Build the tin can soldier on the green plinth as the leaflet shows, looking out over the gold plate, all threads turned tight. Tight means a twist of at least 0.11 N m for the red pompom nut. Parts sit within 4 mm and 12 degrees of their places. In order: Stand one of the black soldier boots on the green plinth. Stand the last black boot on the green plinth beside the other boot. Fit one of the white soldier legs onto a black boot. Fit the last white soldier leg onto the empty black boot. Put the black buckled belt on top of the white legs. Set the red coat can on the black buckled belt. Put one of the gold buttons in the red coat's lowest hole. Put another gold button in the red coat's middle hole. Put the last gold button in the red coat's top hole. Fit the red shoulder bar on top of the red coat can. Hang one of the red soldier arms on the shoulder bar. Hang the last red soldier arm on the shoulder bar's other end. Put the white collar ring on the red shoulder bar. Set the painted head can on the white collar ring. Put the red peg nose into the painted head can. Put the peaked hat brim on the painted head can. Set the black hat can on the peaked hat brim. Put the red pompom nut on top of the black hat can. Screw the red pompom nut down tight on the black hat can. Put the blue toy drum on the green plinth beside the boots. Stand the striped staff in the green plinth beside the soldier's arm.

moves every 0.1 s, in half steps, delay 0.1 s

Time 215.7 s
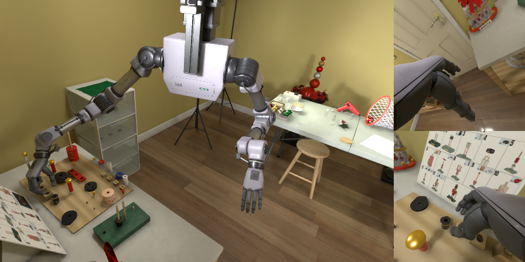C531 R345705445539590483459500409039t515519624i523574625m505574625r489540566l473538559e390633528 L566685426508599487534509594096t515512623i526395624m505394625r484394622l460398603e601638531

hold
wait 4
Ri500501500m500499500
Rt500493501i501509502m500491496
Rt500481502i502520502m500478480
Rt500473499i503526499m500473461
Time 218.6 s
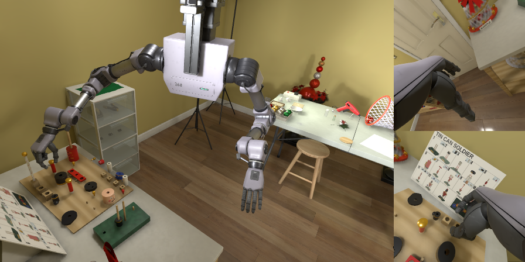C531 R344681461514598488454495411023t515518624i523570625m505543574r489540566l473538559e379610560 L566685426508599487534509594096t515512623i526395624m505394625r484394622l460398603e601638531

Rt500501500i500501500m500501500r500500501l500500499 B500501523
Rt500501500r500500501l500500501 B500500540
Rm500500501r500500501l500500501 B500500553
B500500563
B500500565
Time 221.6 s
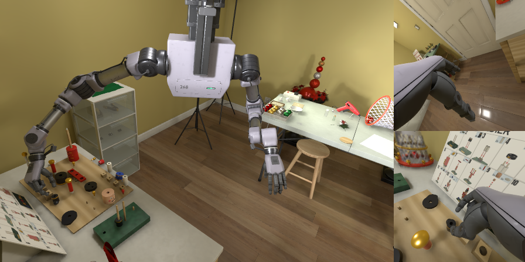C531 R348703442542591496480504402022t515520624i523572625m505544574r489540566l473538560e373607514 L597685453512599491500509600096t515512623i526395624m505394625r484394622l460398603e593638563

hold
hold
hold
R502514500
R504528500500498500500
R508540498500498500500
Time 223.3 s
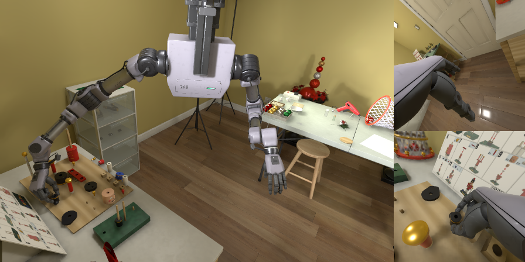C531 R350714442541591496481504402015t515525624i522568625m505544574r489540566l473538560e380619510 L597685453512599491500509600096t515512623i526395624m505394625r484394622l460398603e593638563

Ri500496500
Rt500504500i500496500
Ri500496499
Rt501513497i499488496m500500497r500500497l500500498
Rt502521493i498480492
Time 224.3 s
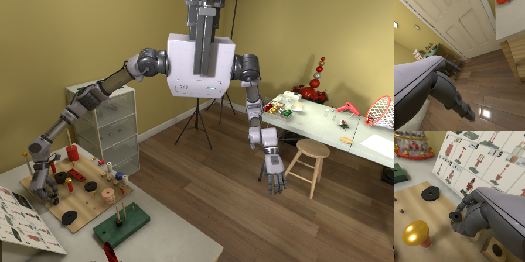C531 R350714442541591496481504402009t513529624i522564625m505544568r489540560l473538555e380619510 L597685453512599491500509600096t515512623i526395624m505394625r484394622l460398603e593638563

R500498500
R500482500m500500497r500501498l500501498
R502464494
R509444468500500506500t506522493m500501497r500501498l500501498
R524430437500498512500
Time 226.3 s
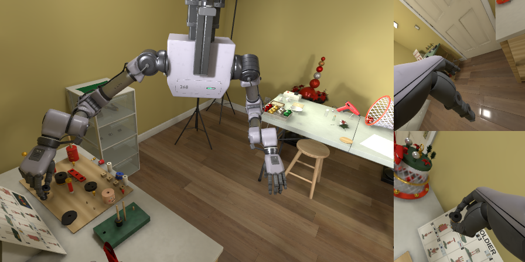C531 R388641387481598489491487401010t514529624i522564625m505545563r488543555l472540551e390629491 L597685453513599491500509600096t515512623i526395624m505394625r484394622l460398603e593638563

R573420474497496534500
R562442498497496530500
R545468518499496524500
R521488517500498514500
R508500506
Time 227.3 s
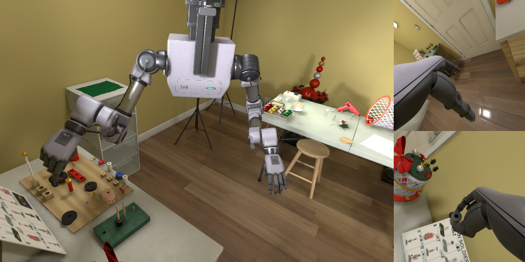C531 R401627386460590485497483402010t515529624i522564625m505545563r488543555l472541551e417642476 L597685453512599491500509600096t515512623i526395624m505394625r484394622l460398603e593638563

R500492500e500492500 L500490500e500490500
R500476500e500476500 L500476500e500476500
R500460500e500462498 L500462500e502462500
R500450500e500456494 L500450500e506456500
R500450500e500456496 L500450500e506456500
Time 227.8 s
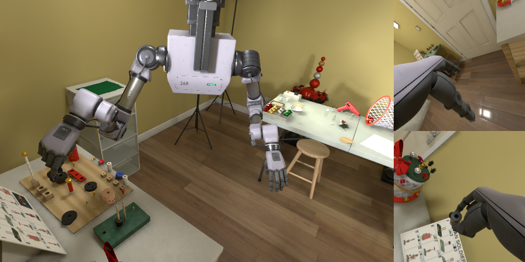C531 R401620386460590485497483402010t515529624i522564625m505545563r488543555l472541551e417637475 L597679453512599491500509600096t515512623i526395624m505394625r484394622l460398603e593634563

R500458500e500458498 L500458500e502458500
R500460500e500460500 L500460500e500458500
R500460500e500460500 L500460500e500460500
R500460500e500460500 L500460500e498460500
R500466500e502462506 L500466500e494462500
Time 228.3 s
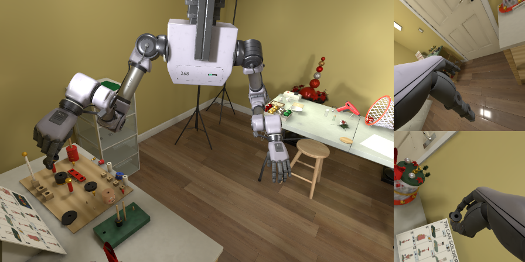C531 R401607386460590485497483402010t515529624i522564625m505545563r488543555l472541551e417623474 L597665453512599491500509600096t515512623i526395624m505394625r484394622l460398603e594620563

R500480500e502472510 L500480500e490472500
hold
L500500500
hold
hold
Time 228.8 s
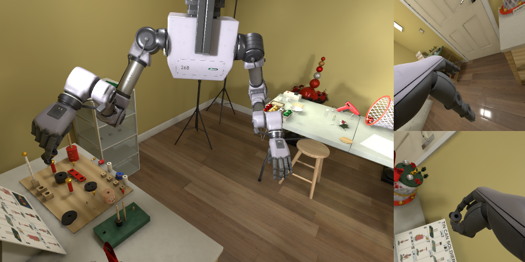C531 R401605386460590485497483402010t515529624i522564625m505545563r488543555l472541551e417620476 L597663453512599491500509600096t515512623i526395624m505394625r484394622l460398603e593616563

hold
B500501503
Rt506522493 B501502511
B502505523
B504508536
B505510548
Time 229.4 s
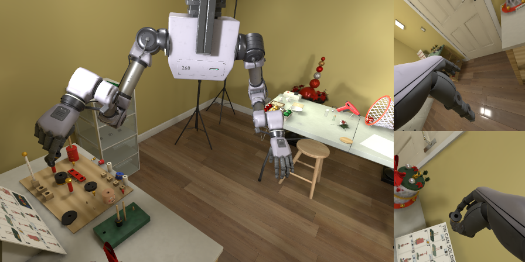C531 R409605381460590483502483402010t516529624i522564625m505545563r488543555l472541551e422620469 L601663457513599491495509599096t515512623i526395624m505394625r484394622l460398603e593616567

B505512558
B506514565
B506515569
B506516574
B507516577
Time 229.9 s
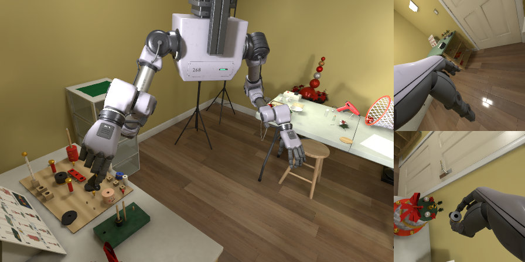C531 R454605360465590475525483405010t516529624i522564625m505545563r488543555l472541551e447620448 L622663479514599494472509596096t515512623i526395624m505394625r484394622l460398603e587616585

B507516575
B506516572
B506515570
B506513564
B505511554
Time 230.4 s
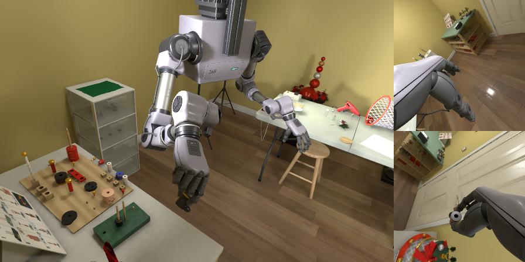C531 R510605350473590466550483415010t516529624i522564625m505545563r488543555l472541551e478620432 L639663510515599499447509584096t515512623i526395624m505394625r484394622l460398603e577616602

B504510544
B503507533
Rt503522493 B502504520
hold
hold
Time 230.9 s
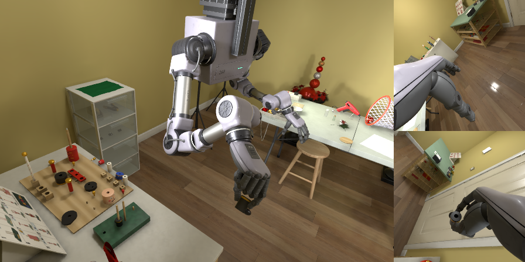C531 R536605350478590463561483423010t515529624i522564625m505545563r488543555l472541551e492620428 L644663526515599501436509577096t515512623i526395624m505394625r484394622l460398603e571616608

hold
hold
hold
R498502498504494508500
R496506496507486520500
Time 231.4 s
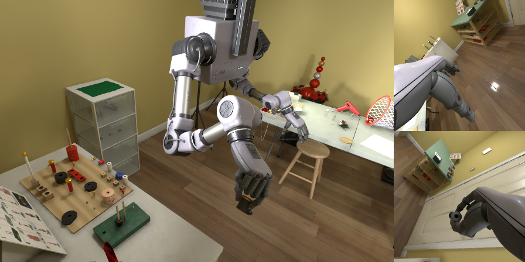C531 R536605350478590463561484423010t515529624i522564625m505545563r488543555l472541551e491619428 L644663526515599501436509577096t515512623i526395624m505394625r484394622l460398603e571616608

R488516500511476532500
R478528507515466541500
R463538517518458545500
R455544524520456545500
R449550530522456545500
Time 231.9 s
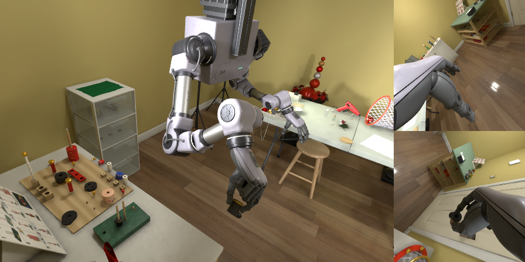C531 R529612352458584465581518445010t515529624i522564625m505545563r488543555l472541551e487617426 L644663526515599501436509577096t515512623i526395624m505394625r484394622l460398603e572616608

R445552536525454543500
R439556540527452541500
R437558542529452539500
R434558546531452535500
R428562550533452533500
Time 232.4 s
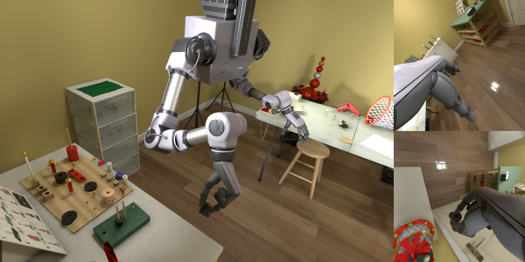C531 R514625361444573461582555487010t515529624i522564625m505545563r488543555l472541551e473616428 L644663526515599501436509577096t515512623i526395624m505394625r484394622l460398603e572616608

R424562551533452529500
R424562551535450527500
R418564555539450525500
R418564557539452521500
R414564559541452517500
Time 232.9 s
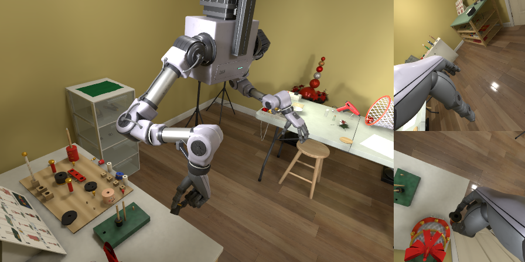C531 R491644377444571457552571548010t515529624i522564625m505545563r488543555l472541551e443601433 L644663526515599501436509577096t515512623i526395624m505394625r484394622l460398603e572616608

R410566563545452516500
R412562563544456511500
R410562565546458508500
R408558565546460506500
R408556567546462506500
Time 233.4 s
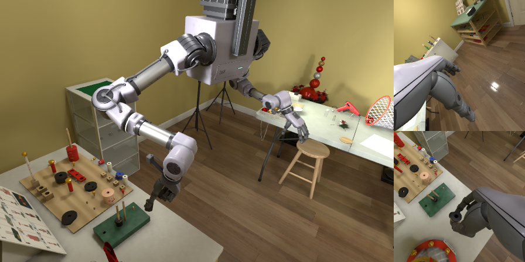C531 R469660394451580464518549585010t515529624i522564625m505545563r488543555l472541551e430585433 L644663526515599501436509577096t515512623i526395624m505394625r484394622l460398603e572616608

R408552571544466503500
R410548571542470499500
R418538561536476499500
R432530554528482499500
R461524533516490501500
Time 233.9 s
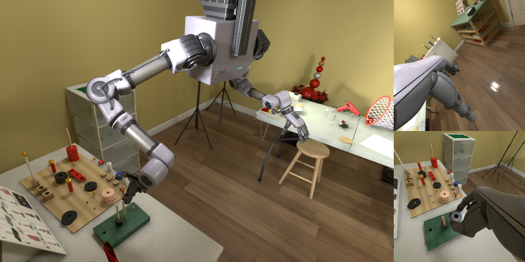C531 R445674413458589484488512598010t515529624i522564625m505545563r488543555l472541551e424581439 L644663526515599501436509577096t515512623i526395624m505394625r484394622l460398603e572616608

R488518510506498500500
R502512502
hold
hold
hold
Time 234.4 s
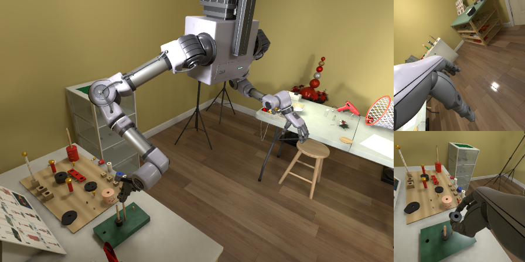C531 R439678417459591489484505599010t515529624i522564625m505545563r488543555l472541551e424585445 L644663526515599501436509577096t515512623i526395624m505394625r484394622l460398603e571616608

R502502498500502500500
R500504498500506500500
R500504500500508500500
R500504500500508500500
R502506500498506500500
R502508500
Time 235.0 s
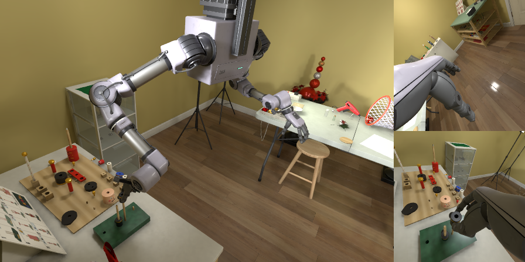C531 R440679417459591491490505599010t515529624i522564625m505545563r488543555l472541551e424587445 L644663526515599501436509577096t515512623i526395624m505394625r484394622l460398603e571616608

R500510500
R500510500
R500508500
R500508500t506522493
R500506500
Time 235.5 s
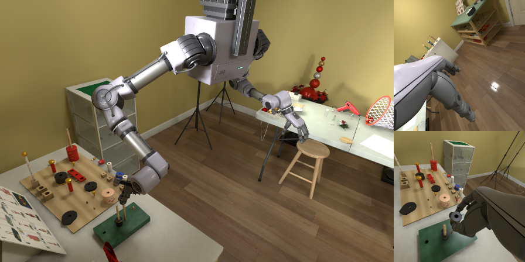C531 R440682417459591491490506599010t515529624i522564625m505545563r488543555l472541551e425590447 L644663526515599501436509577096t515512623i526395624m505394625r484394622l460398603e571616608

hold
hold
hold
R498524498
R498548498
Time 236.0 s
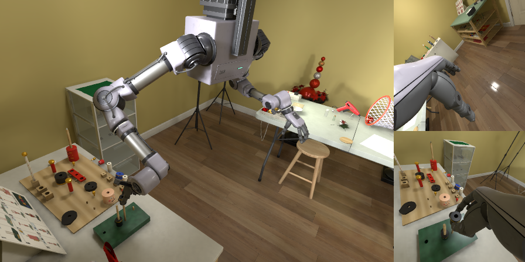C531 R440683417459591491490506599010t516529624i522564625m505545563r488543555l472541551e427595450 L644663526515599501436509577096t515512623i526395624m505394625r484394622l460398603e571616608

R502568500
R500578498
R500578498
R500572500
R500558500
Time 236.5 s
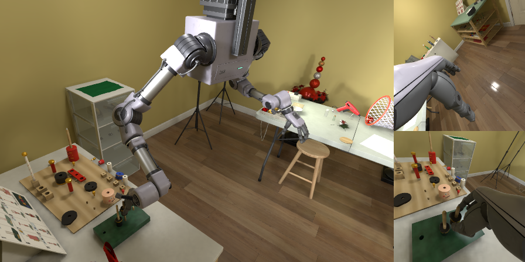C531 R440702417459591491491505599010t516529624i522564625m505545563r488543555l472541551e443616459 L644663526515599501436509577096t515512623i526395624m505394625r484394622l460398603e571616608

R500540500
R500520500t503522493
hold
hold
hold
